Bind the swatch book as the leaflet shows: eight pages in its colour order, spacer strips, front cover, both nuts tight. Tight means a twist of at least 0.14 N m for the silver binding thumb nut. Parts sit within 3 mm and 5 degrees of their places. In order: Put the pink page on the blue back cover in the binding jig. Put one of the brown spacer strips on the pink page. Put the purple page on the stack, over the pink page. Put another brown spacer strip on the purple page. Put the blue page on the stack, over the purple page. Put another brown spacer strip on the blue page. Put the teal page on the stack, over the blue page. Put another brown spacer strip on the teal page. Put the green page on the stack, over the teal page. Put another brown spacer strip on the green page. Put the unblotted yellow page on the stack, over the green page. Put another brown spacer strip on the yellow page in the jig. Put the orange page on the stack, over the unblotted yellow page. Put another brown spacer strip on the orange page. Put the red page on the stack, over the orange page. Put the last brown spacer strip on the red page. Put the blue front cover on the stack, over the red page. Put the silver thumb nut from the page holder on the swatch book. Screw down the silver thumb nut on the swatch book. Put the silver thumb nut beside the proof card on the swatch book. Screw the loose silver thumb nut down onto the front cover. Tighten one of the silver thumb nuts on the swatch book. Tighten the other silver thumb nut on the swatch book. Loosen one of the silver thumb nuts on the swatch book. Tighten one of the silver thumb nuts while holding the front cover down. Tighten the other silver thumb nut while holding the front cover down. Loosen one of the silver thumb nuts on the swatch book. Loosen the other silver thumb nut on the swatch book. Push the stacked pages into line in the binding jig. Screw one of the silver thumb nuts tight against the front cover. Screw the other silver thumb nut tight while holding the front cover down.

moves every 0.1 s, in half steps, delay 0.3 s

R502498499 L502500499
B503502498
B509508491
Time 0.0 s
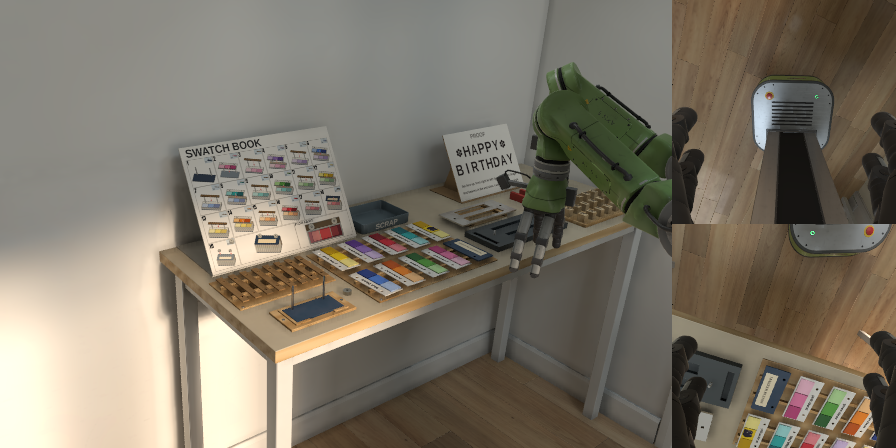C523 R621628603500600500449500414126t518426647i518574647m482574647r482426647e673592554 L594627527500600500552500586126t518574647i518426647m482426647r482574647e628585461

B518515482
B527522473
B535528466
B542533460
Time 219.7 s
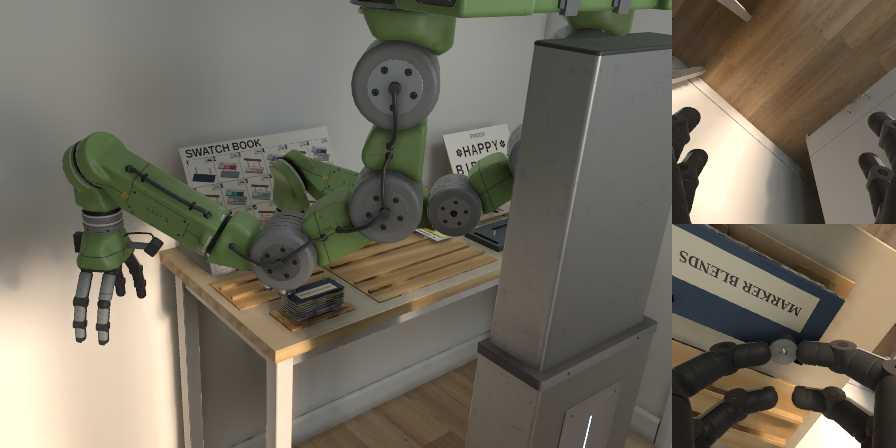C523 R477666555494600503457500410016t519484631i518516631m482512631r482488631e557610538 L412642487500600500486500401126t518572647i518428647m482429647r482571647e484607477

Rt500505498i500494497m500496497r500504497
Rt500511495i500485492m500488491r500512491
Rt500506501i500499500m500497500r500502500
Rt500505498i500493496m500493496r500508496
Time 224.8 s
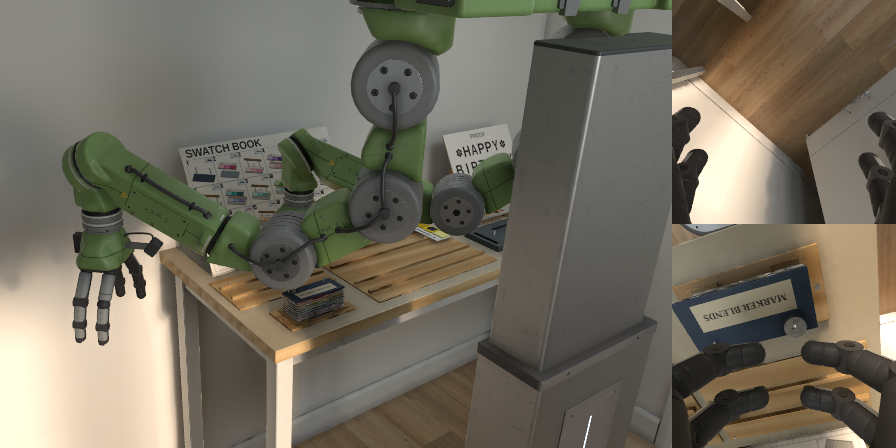C523 R484655560497600506407499463025t518480631i518520631m482520631r482480631e560610539 L412642487500600500486500401126t518572647i518428647m482429647r482571647e484607477

R590492556501544498500
R591492554502544496500
R591492554504544497500
R589492555504544497500
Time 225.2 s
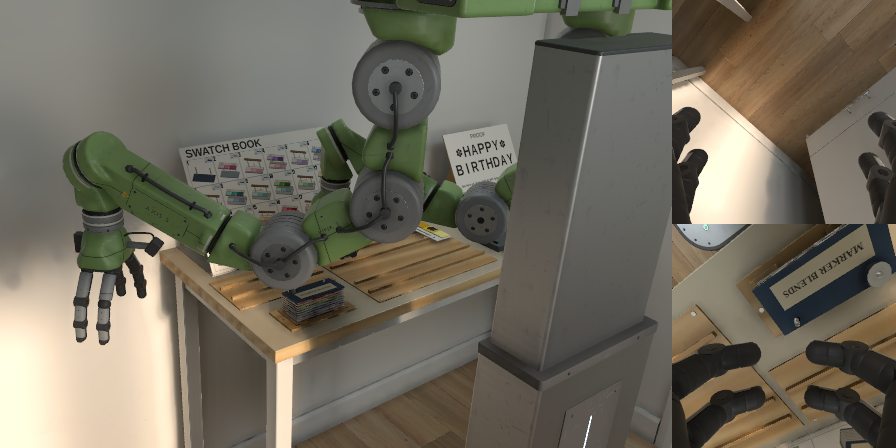C523 R503653572498600509400499493029t518477631i518523631m482522631r482478631e573614540 L412642488500600500486500401126t518572647i518428647m482429647r482571647e484607477

R587492554502542496500
R577494546502536496500e529488497 Le500502500
R564496537501530498500e522488496
R547496527501522498500
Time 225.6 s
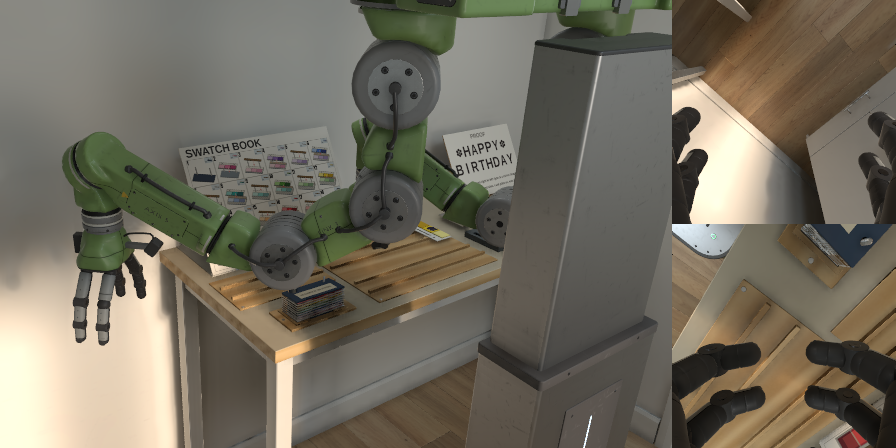C523 R522651584501599510403499526029t518477631i518523631m482523631r482478631e583615540 L412642487500600500486500401126t518572647i518428647m482429647r482571647e484607477

R532498517502516496500
R516498509
hold
R504500500502500501500
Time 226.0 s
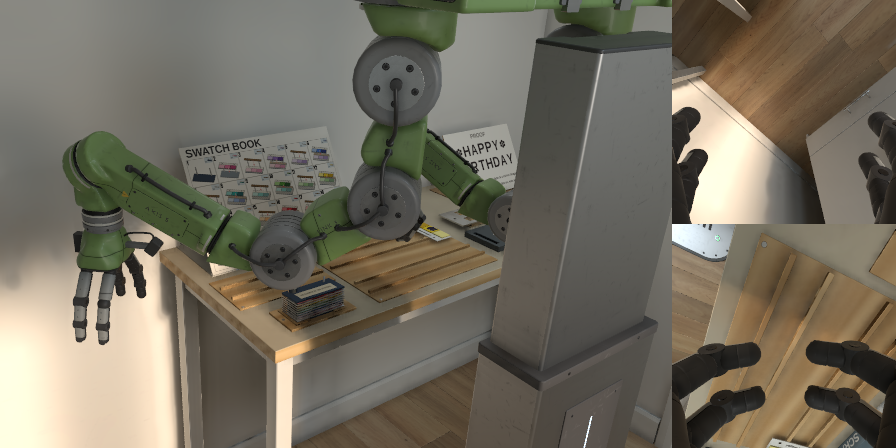C523 R536650592504599510412499547029t518477631i518523631m482523631r482478631e588614539 L412642487500600500486500401126t518572647i518428647m482429647r482571647e484607477

hold
R503498499500500500500
hold
R503500499
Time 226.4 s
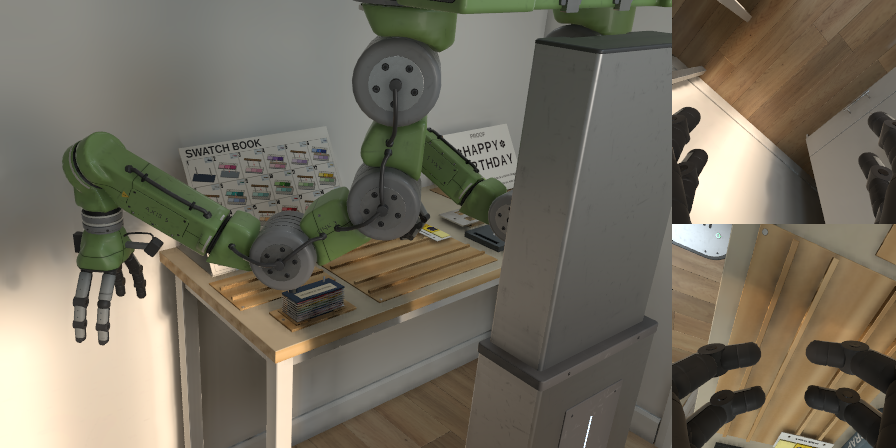C523 R537650593506599510413500550029t518477631i518523631m482523631r482478631e589614539 L412642487500600500486500401126t518572647i518428647m482429647r482571647e484607477

hold
B500497500
B501491500
B502484500
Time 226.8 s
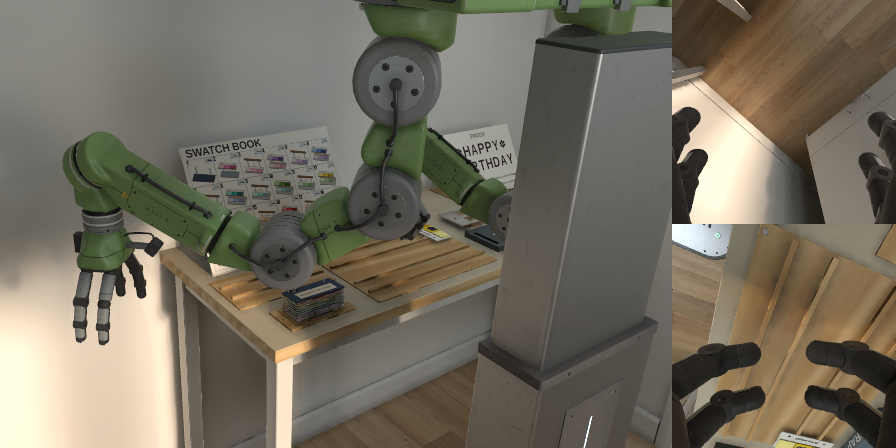C523 R537650593506599510413500550029t518477631i518523631m482523631r482478631e589614539 L412642487500600500486500401126t518572647i518428647m482429647r482571647e484607477

R507500504 B502477500
B502470500
B503464499
B504459499
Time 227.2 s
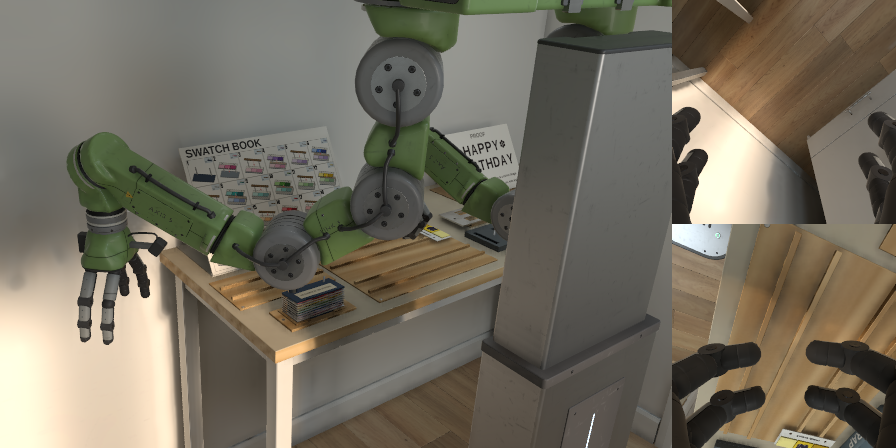C523 R540649595506599511413500550029t518477631i518523631m482523631r482478631e592614542 L414643489500600501486501401126t518572647i518428647m482429647r482571647e486607480

B504454500
B505449500
B505445499
B506441499
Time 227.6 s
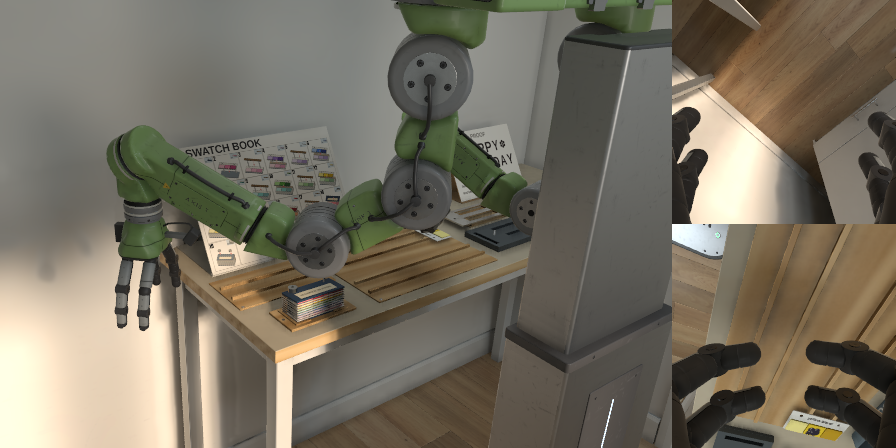C523 R552650606506599510413500550029t518477631i518523631m482523631r482478631e603614552 L427642500500600500486500401126t518572647i518428647m482429647r482571647e498607490

B506437499
B506434499
B506432499
B506431500
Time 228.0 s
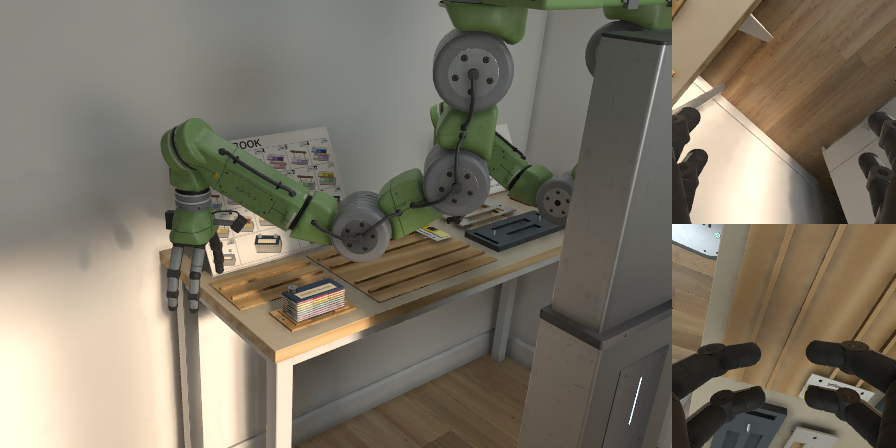C523 R570650621506599511413500550029t518477631i518523631m482523631r482478631e621614567 L444642516500600500486500401126t518572647i518428647m482429647r482571647e516607505

B506430500
B507430499
B507430499
B506430499
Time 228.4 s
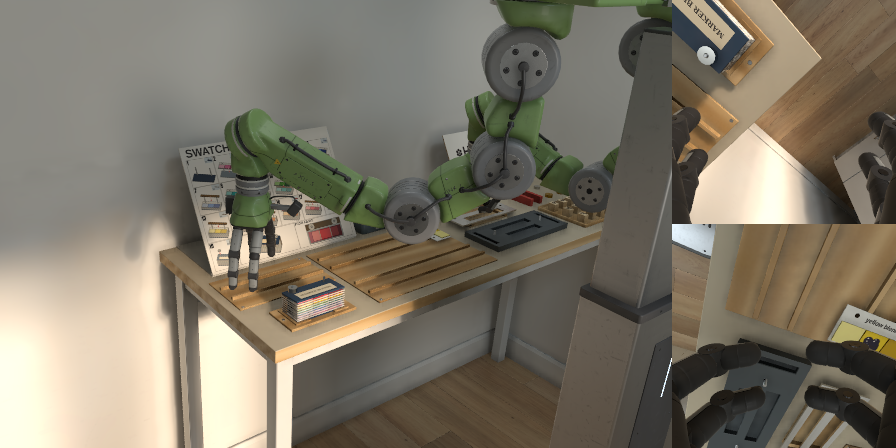C523 R593650641506599510413500550029t518477631i518523631m482523631r482478631e644614587 L467642536500600500486500401126t518572647i518428647m482429647r482571647e538607525

B506432499
B506435500
B506437500
B505440499
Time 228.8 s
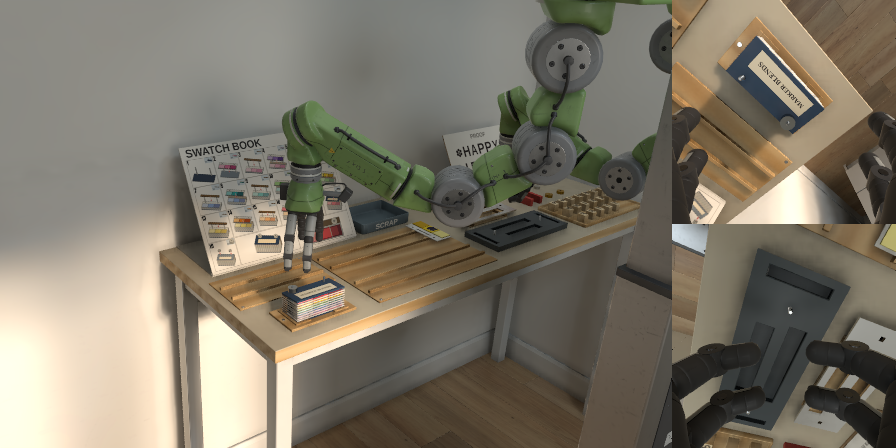C523 R616650661506599510414500550029t518477631i518523631m482523631r482478631e667614607 L490642556500600500486500401126t518572647i518428647m482429647r482571647e561607545

B505445499
B505450500
B504454500
B504459499
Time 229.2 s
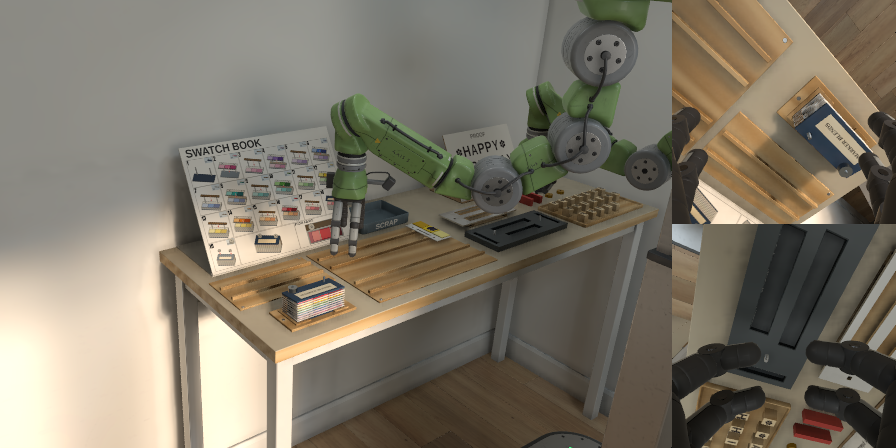C523 R638650679506599510414500550029t518477631i518523631m482523631r482478631e688614625 L512642575500600500486500401126t518572647i518428647m482429647r482571647e583607564

B503465499
B503471500
B502477500
B502484500
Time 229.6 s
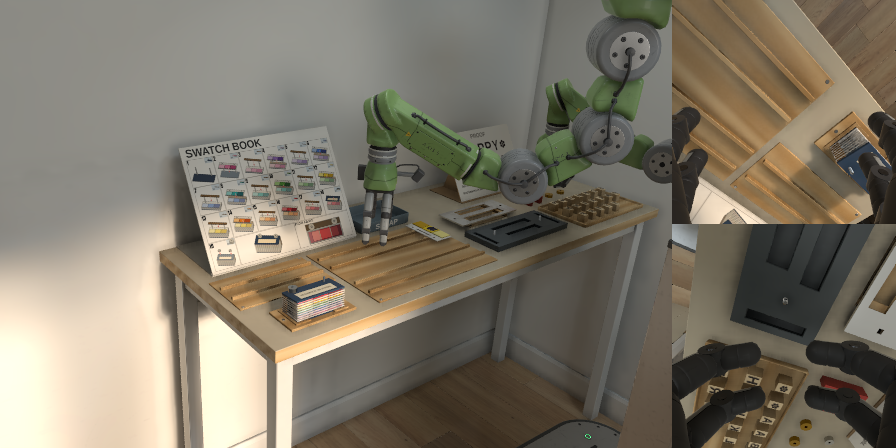C523 R653650693506599510414500551029t518477631i518523631m482523631r482478631e704614638 L527642588500600500485500401126t518572647i518428647m482429647r482571647e598607577

B501491500
hold
hold
hold
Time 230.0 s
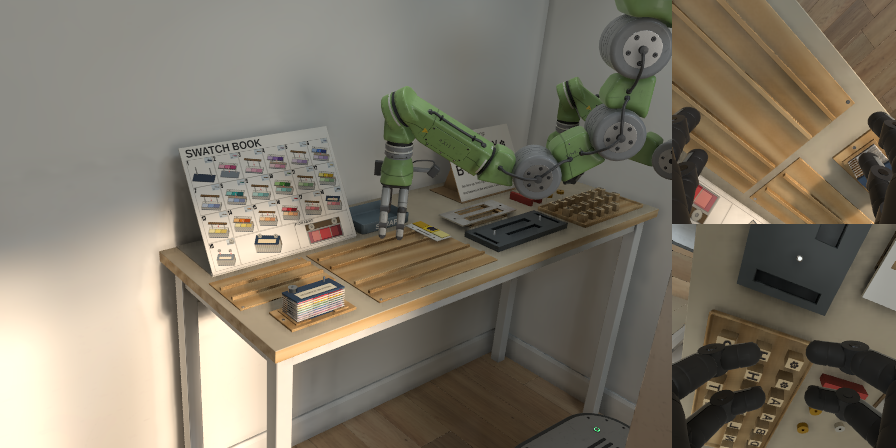C523 R662650700506599510414500551029t518477631i518523631m482523631r482478631e712614645 L535642596500600500485500401126t518572647i518428647m482429647r482571647e606607584

hold
hold
hold
R507502513500504500500
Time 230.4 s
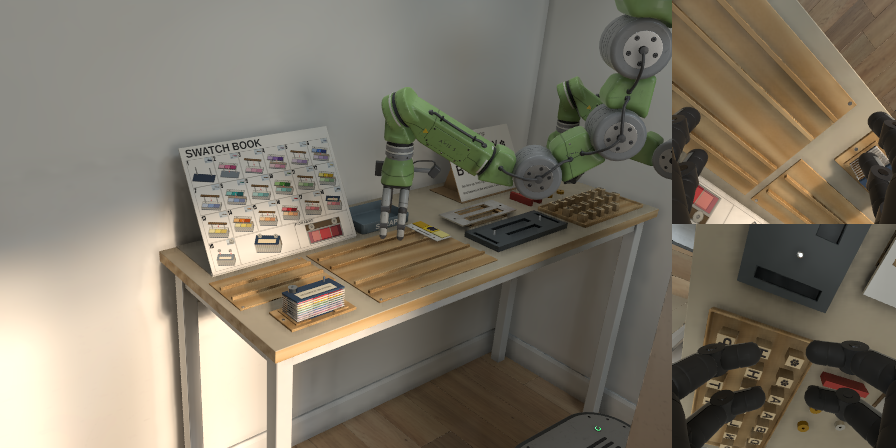C523 R661650700506599510414500551029t518477631i518523631m482523631r482478631e713614645 L535642595500600500485500401126t518572647i518428647m482429647r482571647e607607584

R508504527500508500500
R509510548500512500500
R513514566501518498500
R516516585503524499500
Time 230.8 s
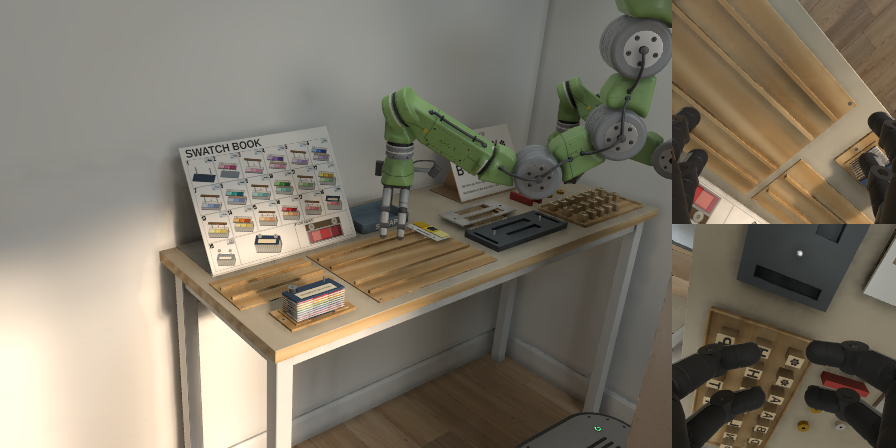C523 R662650701506599510414500552029t518477631i518523631m482523631r482478631e712614646 L535642596500600500485500401126t518572647i518428647m482429647r482571647e607607584

R519518598502526501500
R522520604502528501500
R522520604503528499500
R521520606504528500500
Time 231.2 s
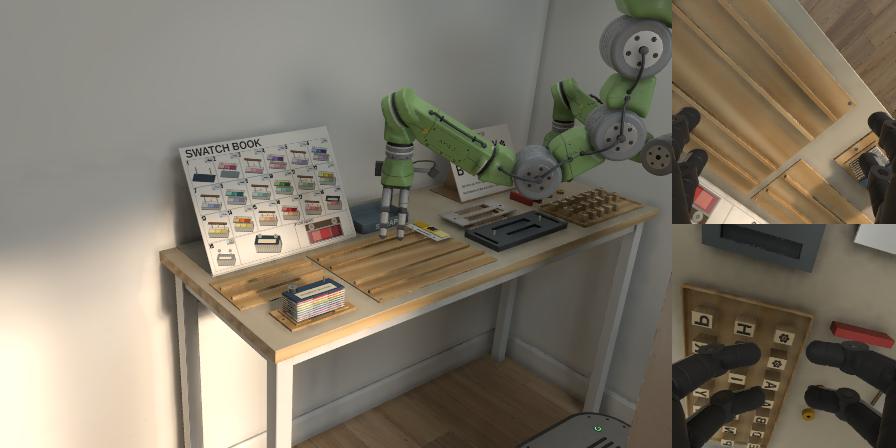C523 R664653715508599509422501562029t518477631i518523631m482523631r482478631e708614654 L535642596500600500485500401126t518572647i518428647m482429647r482571647e607607584

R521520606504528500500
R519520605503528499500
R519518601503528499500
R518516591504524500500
